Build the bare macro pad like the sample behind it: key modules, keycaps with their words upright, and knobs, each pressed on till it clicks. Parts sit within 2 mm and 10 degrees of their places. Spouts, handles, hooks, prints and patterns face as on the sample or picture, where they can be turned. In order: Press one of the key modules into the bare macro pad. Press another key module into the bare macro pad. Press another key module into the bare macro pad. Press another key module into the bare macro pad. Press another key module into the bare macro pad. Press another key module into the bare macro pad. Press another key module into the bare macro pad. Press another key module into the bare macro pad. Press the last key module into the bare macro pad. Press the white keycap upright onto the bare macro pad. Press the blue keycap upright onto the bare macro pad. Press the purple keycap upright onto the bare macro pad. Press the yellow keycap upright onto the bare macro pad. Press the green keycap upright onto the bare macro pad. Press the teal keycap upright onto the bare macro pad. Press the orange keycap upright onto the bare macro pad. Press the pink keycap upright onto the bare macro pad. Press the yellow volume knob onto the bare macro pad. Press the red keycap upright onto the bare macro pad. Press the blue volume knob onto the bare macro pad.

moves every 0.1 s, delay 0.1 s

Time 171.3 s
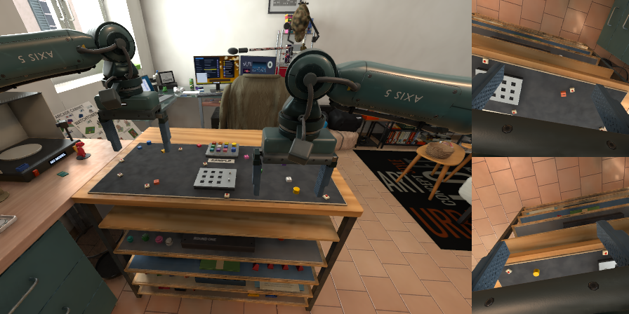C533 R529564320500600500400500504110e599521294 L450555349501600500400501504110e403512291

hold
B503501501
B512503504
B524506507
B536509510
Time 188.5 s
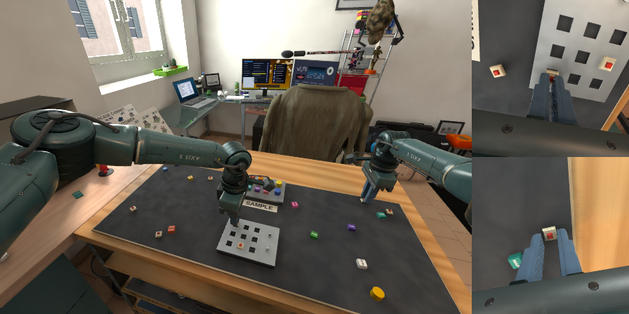C532 R615616368500600500521500598018e603549294 L504611342500600500470500404006e440532311

R501501500500500500500 L500512499
L500514500
L500516499500500500500
hold
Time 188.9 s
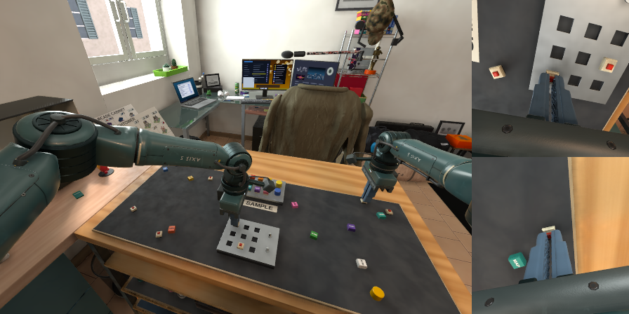C532 R615616368500600500521500598005e603550295 L504612342500600500470500404006e441533312

R500500501 L500512500
R500496501 L500509500
R500489501 L500505500e502499500
R500483501 L500501500e502497500
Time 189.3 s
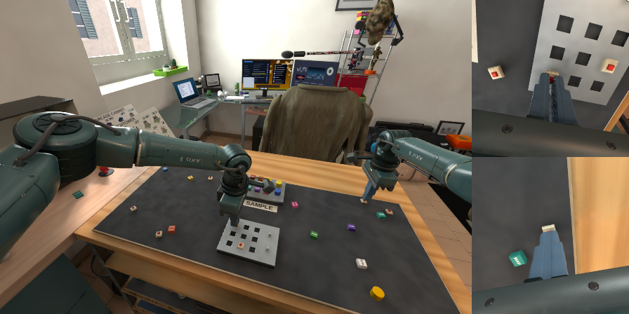C532 R615614367500600500521500598000e604548294 L504612342500600500471500404006e441532311

R500481501 L500500500e501498500
R500489500 L500499500
hold
hold
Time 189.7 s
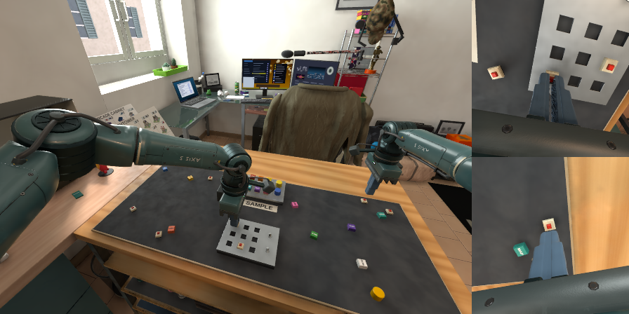C533 R615609367500600500521500598000e605546293 L504612341500600500470500404006e441531311

hold
R500502499500500500518 L500501500500500500510
R500505499 L500501500500500500508
R500506499
R500506500 L500500500
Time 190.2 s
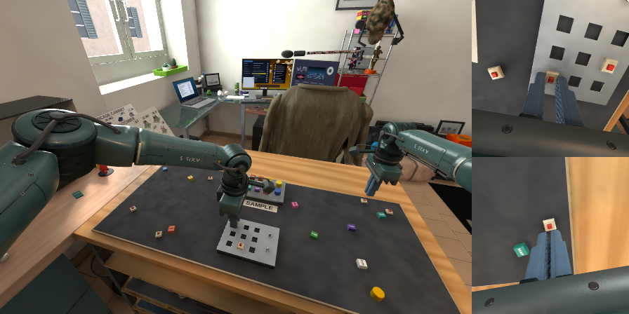C533 R615610367500600500521500598008e605546293 L504612341500600500470500404014e441532311

R500503500 L500493500
L497485501500499500500
L483477504500496500500
L468474506500492500500
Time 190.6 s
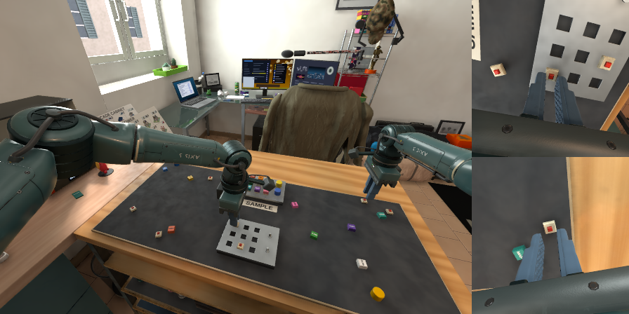C533 R615611367500600500521500598018e605547293 L503608342500600500472500404014e438528310

L457478509500487500500
L452486510500483500505
L448492511500482500500
L445495511500482500500
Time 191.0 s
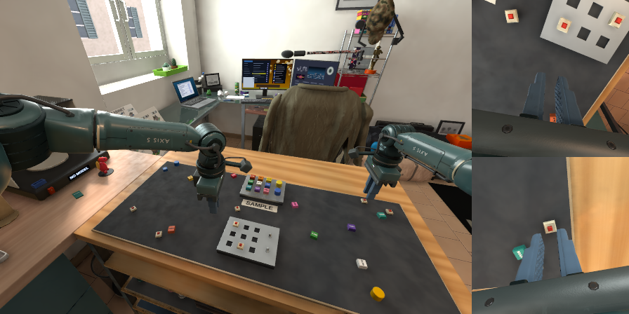C533 R615611367500600500521500598018e605547293 L487601345500600500488500401018e426525307

L445497511499481501500e468496485
L445499512499481501500e471498485
L445501512500481500500e472501485
L445503511500482500500
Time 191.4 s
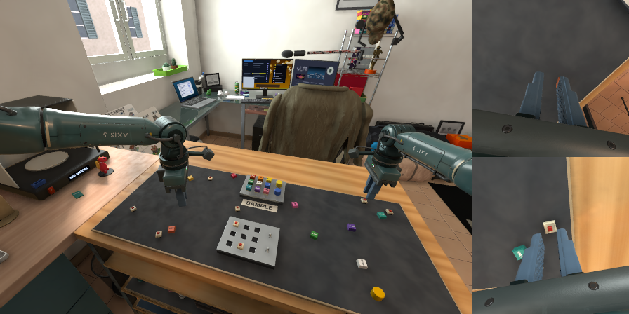C533 R615611367500600500521500598018e605547293 L464599350500600500516500401019e411524301

L445505511500482501500
L446508512500481501500
L447512511500481500500
L450514510500482500500
